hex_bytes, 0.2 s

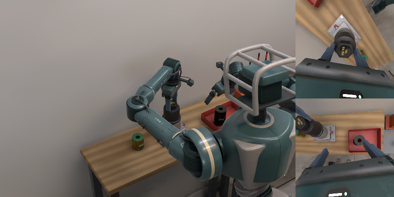R 274 1184 1560, -31 89 35, 75 0 66, 110. L 72 1221 1557, -1 100 1, -44 0 -90, 60. Base. Camera 1404, -2 61 80, 100 3 0

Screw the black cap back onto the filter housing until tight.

8008008008008008000008018008008047F52A5754800800800
